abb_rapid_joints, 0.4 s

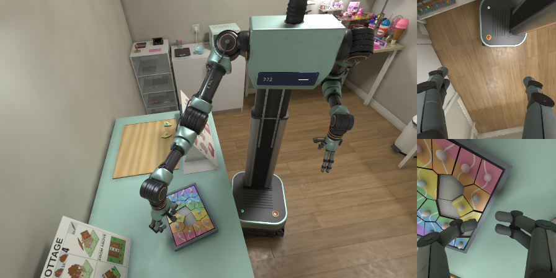R joints 36 23 43 18 -83 14, 563 -461 73, -1 0 -100, 86 -52 -1, 27, tips 0 -23 129, 12 21 131, -12 21 130. L joints -47 7 135 6 -88 1, 174 243 85, -1 -3 -100, -100 7 0, 126, tips 0 75 145, 12 -74 147, -12 -74 147. Torso joints 869. Base. Camera 946 -197 930, -71 -12 -69, -12 99 -5
T_ROB_R: MoveAbsJ [36.5,23.0,43.2,18.4,-82.6,14.4], vmax, fine, tool0;
T_ROB_R: g_MoveTo 26.6;
T_ROB_R: Set_thumb [0.0,-22.7,129.0];
T_ROB_R: Set_index [11.5,21.1,130.7];
T_ROB_R: Set_middle [-11.5,20.9,130.3];
T_ROB_L: MoveAbsJ [-46.6,6.6,135.1,6.4,-88.4,0.8], vmax, fine, tool0;
T_ROB_L: g_MoveTo 126.1;
T_ROB_L: Set_thumb [0.0,75.1,145.4];
T_ROB_L: Set_index [11.5,-74.1,146.5];
T_ROB_L: Set_middle [-11.5,-74.1,146.5];
Set_torso [869.4];
Set_base [0.0,0.0,0.0];

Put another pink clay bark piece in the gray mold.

T_ROB_R: MoveAbsJ [23.0,37.1,55.9,34.0,-85.4,34.9], vmax, fine, tool0;
T_ROB_R: g_MoveTo 27.1;
T_ROB_R: Set_thumb [0.0,-22.6,129.0];
T_ROB_R: Set_index [11.5,21.2,130.6];
T_ROB_R: Set_middle [-11.5,21.0,130.3];
Set_base [-0.2,0.2,0.0];
